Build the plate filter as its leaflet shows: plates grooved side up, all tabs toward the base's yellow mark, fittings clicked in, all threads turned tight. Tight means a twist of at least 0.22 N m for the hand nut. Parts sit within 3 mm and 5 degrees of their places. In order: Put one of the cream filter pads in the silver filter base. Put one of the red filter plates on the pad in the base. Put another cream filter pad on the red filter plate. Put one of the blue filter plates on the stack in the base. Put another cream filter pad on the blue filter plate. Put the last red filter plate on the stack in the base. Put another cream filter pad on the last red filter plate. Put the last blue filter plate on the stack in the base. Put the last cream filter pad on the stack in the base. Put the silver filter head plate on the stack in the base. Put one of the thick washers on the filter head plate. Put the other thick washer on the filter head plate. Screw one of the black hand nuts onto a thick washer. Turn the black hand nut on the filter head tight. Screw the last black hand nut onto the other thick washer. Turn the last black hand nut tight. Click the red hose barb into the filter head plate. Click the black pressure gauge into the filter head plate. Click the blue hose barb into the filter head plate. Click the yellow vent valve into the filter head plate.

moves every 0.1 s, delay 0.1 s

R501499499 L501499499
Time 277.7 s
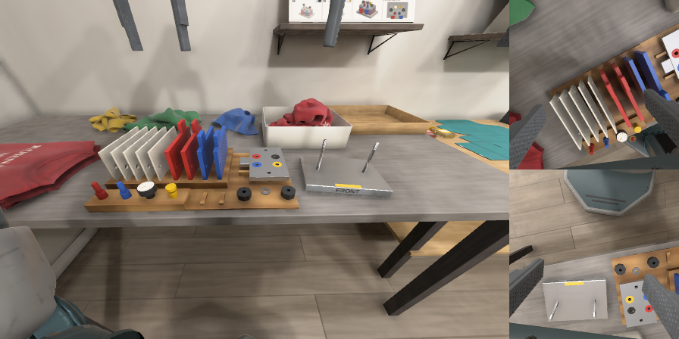C535 R532502298500600500405500531128e591462243 L441503372500600500595500470128e403476307 E518535

E490502
E465505
E432510
E403514
E388517
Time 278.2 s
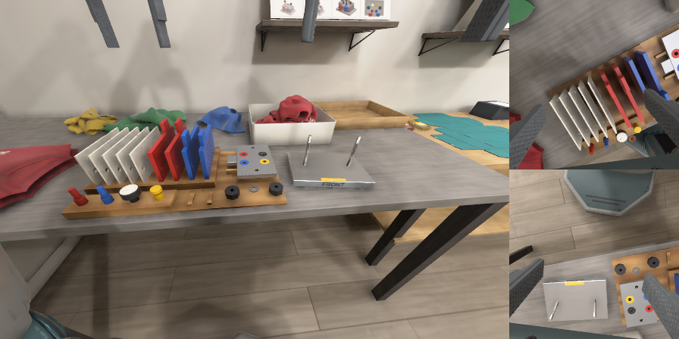C536 R524501301500600500402500520128e589461254 L425503365500600500598500481128e395476296 E512536

E393516
E417513
E450508
hold
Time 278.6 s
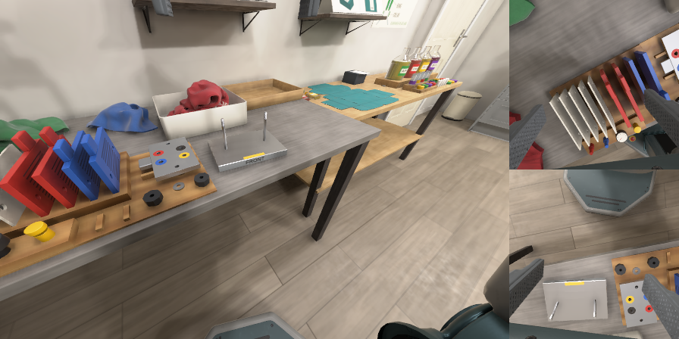C540 R490500306500600500403500476128e569460291 L374501321500600500597500525128e376475246 E486540

hold
hold
hold
hold
